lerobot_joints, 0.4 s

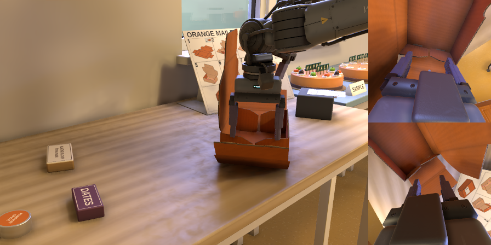R joints -2 30 -51 108 -9 -72 4, 325 -111 928, 30 0 -95, 84 -48 26, 50. L joints -4 7 -18 85 -25 -78 -51, 360 147 861, 0 0 -100, -100 7 0, 86. Torso joints 748. Base. Camera 404 945 1133, 14 -94 -30, -99 -14 0
{"right_j1.pos": -1.8, "right_j2.pos": 30.0, "right_j3.pos": -50.5, "right_j4.pos": 107.8, "right_j5.pos": -9.0, "right_j6.pos": -72.5, "right_j7.pos": 3.9, "right_grip.pos": 53, "left_j1.pos": -4.4, "left_j2.pos": 6.9, "left_j3.pos": -17.9, "left_j4.pos": 85.2, "left_j5.pos": -24.7, "left_j6.pos": -77.7, "left_j7.pos": -51.2, "left_grip.pos": 91, "t1.pos": 748.0, "forward.pos": 0.0, "left.pos": 0.0, "turn_left.pos": 0.0}

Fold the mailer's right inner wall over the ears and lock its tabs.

{"right_j1.pos": -9.4, "right_j2.pos": 33.9, "right_j3.pos": -44.1, "right_j4.pos": 111.6, "right_j5.pos": -2.3, "right_j6.pos": -68.2, "right_j7.pos": 12.1, "right_grip.pos": 53, "left_j1.pos": -4.4, "left_j2.pos": 8.0, "left_j3.pos": -19.7, "left_j4.pos": 84.0, "left_j5.pos": -23.0, "left_j6.pos": -75.0, "left_j7.pos": -50.3, "left_grip.pos": 90, "t1.pos": 747.1, "forward.pos": -0.1, "left.pos": 0.1, "turn_left.pos": 0.0}
